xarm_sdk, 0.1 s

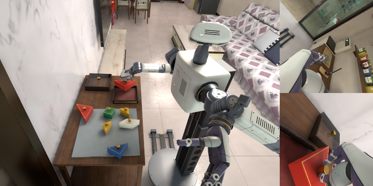R 317 -570 121, -10 -33 -94, 89 -46 6, 7, tips 15 31 124, 17 61 125, 6 44 70, -10 38 59, -21 39 56. L 400 527 636, 99 11 -7, 13 -92 36, 96, tips 15 12 123, 21 -106 124, 4 -106 125, -13 -107 122, -28 -104 102. Base. Camera 611 708 1048, -25 -73 -63, -96 29 5
right.set_servo_cartesian([317.4, -569.7, 121.0, 176.2, 19.7, 61.3])
right.set_gripper_position(59)
right.move_thumb(15.0, 31.0, 124.1)
right.move_index(17.1, 61.4, 125.0)
right.move_middle(6.1, 44.0, 69.7)
right.move_ring(-9.6, 37.8, 59.1)
right.move_little(-21.1, 39.3, 56.0)
left.set_servo_cartesian([400.4, 527.4, 635.6, 101.7, -68.6, 85.6])
left.set_gripper_position(850)
left.move_thumb(15.0, 12.0, 123.1)
left.move_index(21.1, -105.6, 124.2)
left.move_middle(3.9, -106.2, 125.3)
left.move_ring(-12.6, -106.9, 121.5)
left.move_little(-28.2, -104.4, 102.2)
base.move(0.0, 0.0, 0.0)

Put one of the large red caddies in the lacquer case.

right.set_servo_cartesian([315.6, -568.9, 106.8, 175.8, 19.8, 60.7])
right.set_gripper_position(0)
right.move_thumb(18.3, 60.3, 112.3)
right.move_index(20.4, 33.8, 112.1)
right.move_middle(6.1, 43.9, 69.5)
right.move_ring(-9.8, 37.7, 58.6)
right.move_little(-20.5, 39.4, 56.3)
left.set_servo_cartesian([400.0, 527.9, 635.6, 101.6, -68.6, 85.6])
